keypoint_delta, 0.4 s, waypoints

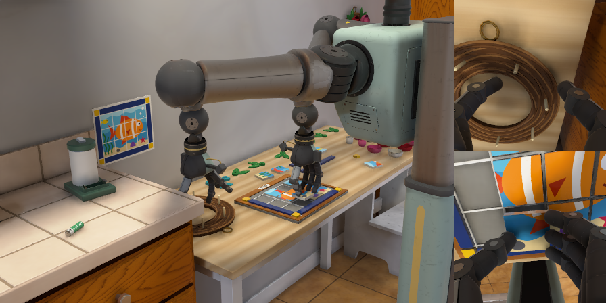R 216 635 1520, 0 100 0, 69 0 73, 31, tips 0 -25 144, 23 24 146, 0 24 146, -23 24 147. L -94 589 1333, 1 100 2, -67 2 -74, 60, tips 0 39 145, 23 -101 131, 0 -38 147, -23 -102 129. Base. Camera 1410, -1 32 95, 100 3 0

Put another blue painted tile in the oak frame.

R500507498508499509487500489t500509497i500495499m500495499r500495499 L501500501502499503496499496t500501500i500497497m500500500r500500500 B500500500
